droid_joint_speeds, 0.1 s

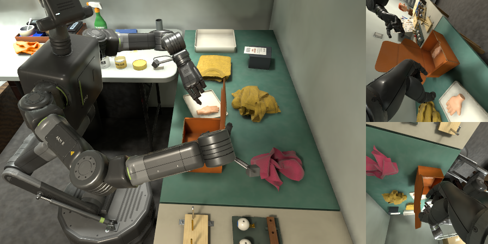R joints 95 41 -61 55 121 -99 140, 615 -213 1019, 24 96 -14, -43 -3 -90, 30, tips 15 15 124, 16 78 125, 6 43 74, -10 41 66, -21 39 60. L joints 79 40 -58 118 65 -73 -12, 507 81 924, 42 11 -90, -27 96 -1, 36, tips 15 -12 125, 15 -82 125, 6 -44 74, -10 -40 66, -21 -39 59. Torso joints 192. Base. Camera 606 -821 1609, -13 73 -67, 99 15 -3

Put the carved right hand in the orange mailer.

[0.00, 0.00, 0.00, 0.00, 0.00, 0.00, 0.00, 0.68, 0.000, 0.000, 0.000, 0.000, 0.000, 0.000, 0.000, 0.000, 0.000, 0.000, 0.000, 0.000, 0.000, 0.000, 0.000, -0.13, 0.27, -0.05, 0.20, -0.54, -0.13, 0.73, 0.62, 0.000, 0.000, 0.000, 0.000, 0.000, 0.000, 0.000, 0.000, 0.000, 0.000, 0.000, 0.000, 0.000, 0.000, 0.000, 0.000, 0.000, 0.000, 0.00]
